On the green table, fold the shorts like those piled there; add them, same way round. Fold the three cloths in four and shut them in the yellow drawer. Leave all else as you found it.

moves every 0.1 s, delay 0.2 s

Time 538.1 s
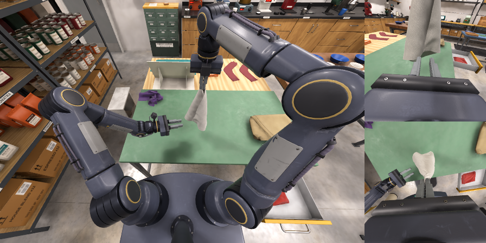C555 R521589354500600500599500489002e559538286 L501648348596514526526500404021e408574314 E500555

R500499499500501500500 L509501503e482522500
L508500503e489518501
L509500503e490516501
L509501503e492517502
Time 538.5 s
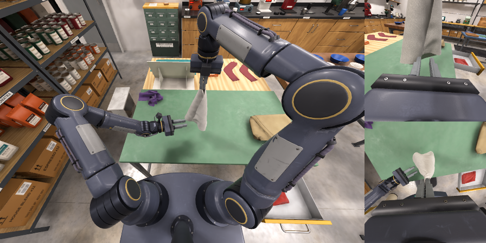C555 R521589354500600500599500488002e559538286 L505649349596514526526500404021e402581314 E500555

L508501503e494516502
L508500502e495515502
L509500502e496515503
L507500502e496513502
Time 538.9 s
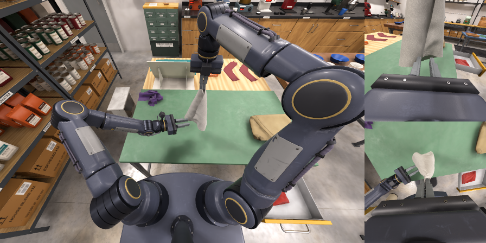C555 R521589354500600500599500488002e559538286 L510649351596514526526499404021e398590315 E500555

L506499501e497511501
L506498500e497510501
L505499500e498510501
L505499500e498510501
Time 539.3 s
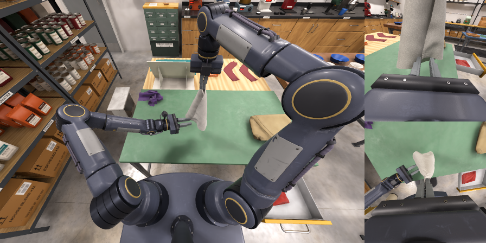C555 R521589354500600500599500488002e559538286 L512649352596514526526500404021e397594315 E500555

L506499500e500510502
L506499500e499510502
L505499501e498510501
L505499501e499510501
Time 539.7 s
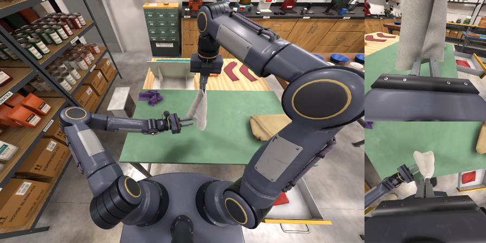C555 R521589354500600500599500488002e559538286 L515649353596514526526500404021e396600316 E500555

L505499500e499509501
L504499499
L502499499
hold
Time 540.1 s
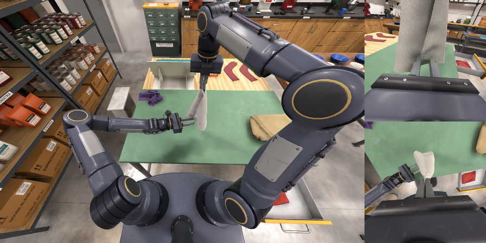C555 R521589354500600500599500488002e559538286 L516649353596514526526500404021e395604316 E500555

hold
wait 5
L498499499
L495499499501500501500e495500496
L494500499e493503495
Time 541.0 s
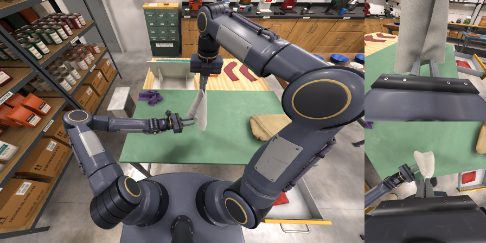C555 R521589354500600500599500488002e559538286 L516649353596514526526500404021e395604316 E500555

L495500499e497503497
L496499501e498500498
L498499504e500499500
L498499505e502500501
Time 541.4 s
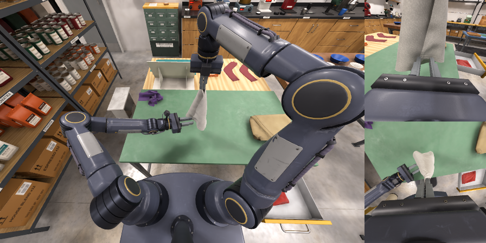C555 R521589354500600500599500488002e559538286 L514649354595514526526501404021e393604314 E500555

L498500504e502500501
L499499502
hold
hold
